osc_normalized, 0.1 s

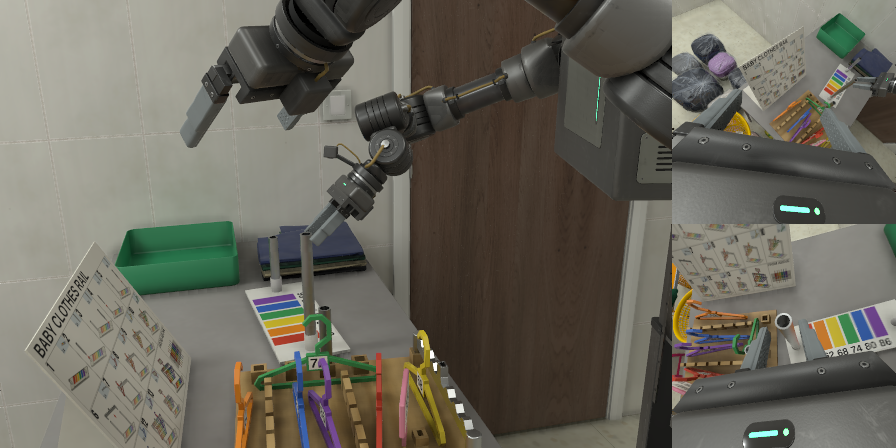R 589 -44 1097, 69 25 -69, 33 -94 -1, 40. L 591 451 1379, 59 -50 -64, -64 -77 0, 110. Base. Camera 441 1081 1472, 9 -95 -30, -100 -9 -3

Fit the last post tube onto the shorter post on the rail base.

[-0.024, 0.001, 0.046, -0.006, 0.002, 0.077, 0.27, 0.000, 0.000, 0.000, 0.000, 0.000, 0.000, -1.00, 0.000, 0.000, 0.000]
